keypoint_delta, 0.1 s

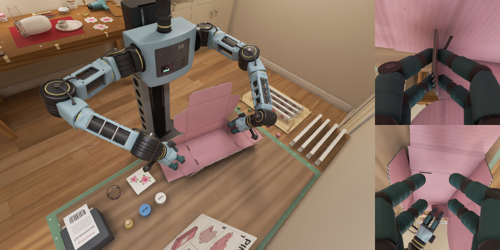R -7 654 370, 40 85 34, -63 -2 78, 27, tips 18 -22 131, 19 21 131, -19 21 131, -19 -21 131. L 274 725 598, -36 83 44, -77 0 -64, 0, tips 18 5 131, 19 -8 131, -19 -6 130, -19 6 130. Base. Camera 782, 5 77 64, 100 -6 0

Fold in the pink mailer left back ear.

R478507571508499479524502480t500500500i500500500m500500500r500501500 L500504501504505497504504497t500487494i500521488m500519489r500481490 B500500500
